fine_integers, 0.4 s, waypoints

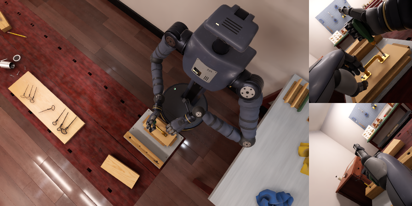R 500 13 1065, 42 90 8, 90 -43 4, 0, tips 68 94 79, 22 49 70, 5 48 69, -12 43 67, -29 47 61. L 412 48 967, 35 -13 -93, -87 32 -38, 21, tips 14 -29 124, 21 -65 125, 4 -65 125, -12 -65 122, -28 -67 109. Base. Camera 600 64 2089, -21 -17 -96, -65 76 1
49985,1285,106467,-14385,-9572,-16070,0,6840,9369,7939,2241,4912,6981,483,4836,6934,-1163,4276,6706,-2928,4688,6142,41175,4778,96732,-16542,23658,-4635,2053,1448,-2919,12413,2101,-6480,12536,396,-6464,12537,-1244,-6517,12152,-2784,-6745,10929,0,0,0

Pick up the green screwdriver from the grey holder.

49898,1211,106794,-14257,-9102,-16208,0,6483,9548,8007,2255,4944,6616,483,4882,6571,-1174,4296,6364,-2939,4699,6079,41294,4825,96734,-16552,23665,-4630,2053,1472,-3047,12414,2097,-6358,12536,399,-6434,12534,-1241,-6483,12149,-2774,-6593,10927,-4,-1,2
